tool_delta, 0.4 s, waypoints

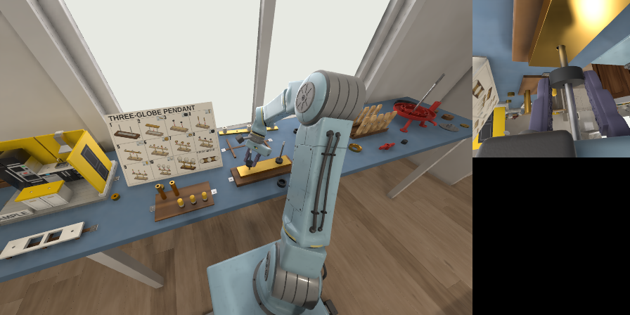R 47 483 493, -36 84 -40, 75 0 -66, 32. Base. Camera 1429, 0 69 72, 100 0 0

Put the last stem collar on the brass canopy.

R516500525500501500481
